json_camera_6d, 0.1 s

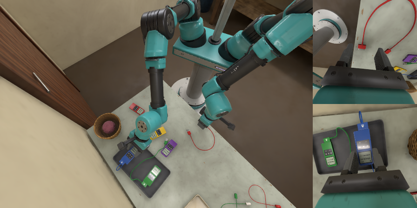R -104 217 718, -38 74 55, -74 -60 31, 39. L 252 90 777, 2 44 90, -73 62 -29, 58. Camera 805, -3 -43 -90
{"right": {"position": [-0.104, 0.217, 0.718], "rotation": [-0.561, 0.293, -0.775, -0.737, -0.603, 0.306], "gripper": 0.039}, "left": {"position": [0.252, 0.090, 0.777], "rotation": [0.686, 0.646, -0.333, -0.727, 0.624, -0.286], "gripper": 0.058}}

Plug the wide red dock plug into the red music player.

{"right": {"position": [-0.103, 0.216, 0.726], "rotation": [-0.567, 0.298, -0.768, -0.737, -0.600, 0.312], "gripper": 0.029}, "left": {"position": [0.253, 0.091, 0.788], "rotation": [0.693, 0.641, -0.331, -0.721, 0.630, -0.289], "gripper": 0.036}}
